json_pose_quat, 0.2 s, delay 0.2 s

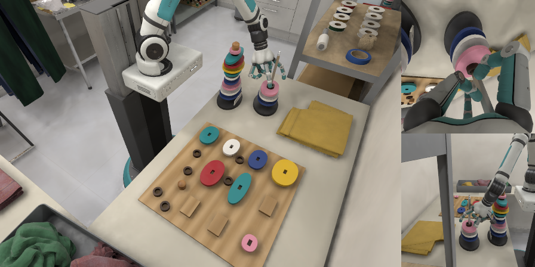R 450 331 142, 41 -13 -90, 86 -28 43, 108, tips 0 27 100, 26 -8 108, 48 64 147, -47 64 147, -26 -8 108. Base. Camera 719 -626 842, -37 54 -76, 83 56 0
{"arm": {"position": [0.450, 0.331, 0.142], "rotation": [0.177, 0.790, 0.572, 0.133], "gripper": 0.108, "thumb": [0.000, 0.027, 0.100], "index": [0.026, -0.008, 0.108], "middle": [0.048, 0.064, 0.147], "ring": [-0.047, 0.064, 0.147], "little": [-0.026, -0.008, 0.108]}, "base": [0.000, 0.000, 0.000]}

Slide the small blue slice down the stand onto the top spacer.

{"arm": {"position": [0.435, 0.336, 0.225], "rotation": [0.177, 0.790, 0.572, 0.132], "gripper": 0.109, "thumb": [0.000, 0.028, 0.100], "index": [0.025, -0.008, 0.109], "middle": [0.047, 0.065, 0.147], "little": [-0.025, -0.008, 0.109]}}
